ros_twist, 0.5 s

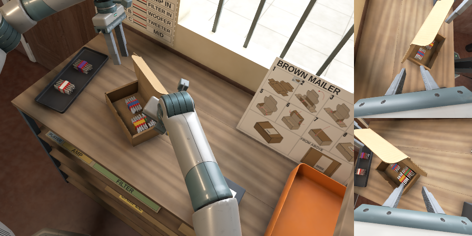R 629 90 138, 14 38 -91, 45 -85 -29, 62. L 670 391 161, 0 -36 -93, -82 -53 21, 50. Base. Camera 334 -271 888, 40 39 -83, 79 -60 10

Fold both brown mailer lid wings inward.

right_twist: {linear: {x: 0.022, y: -0.010, z: 0.001}, angular: {x: -0.03, y: 0.08, z: 0.15}}
right_gripper: {position: 0.062}
left_twist: {linear: {x: 0.001, y: 0.000, z: -0.005}, angular: {x: 0.00, y: 0.00, z: -0.02}}
left_gripper: {position: 0.050}
cmd_vel: {linear: {x: 0.000, y: 0.000}, angular: {z: 0.000}}
